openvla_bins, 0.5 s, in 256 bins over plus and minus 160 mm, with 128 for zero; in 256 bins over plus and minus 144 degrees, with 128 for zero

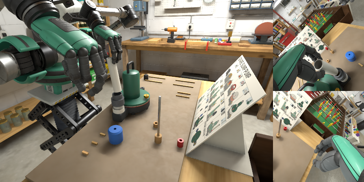R -101 -8 321, 3 90 43, 94 12 -32, 16, tips 15 32 124, 24 63 125, 6 62 125, -10 40 66, -22 39 59. L -97 -120 604, 15 93 33, -75 -11 65, 25, tips 15 -26 124, 24 -67 125, 6 -65 125, -10 -43 56, -22 -42 51. Base. Camera 1254, -3 -90 -43

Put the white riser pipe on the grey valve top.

128 128 128 128 128 128 42 128 128 128 128 128 128 128 128 128 128 128 128 128 128 128 126 132 131 126 128 128 26 128 128 128 128 128 128 128 128 128 128 128 128 128 128 128 128 128 128
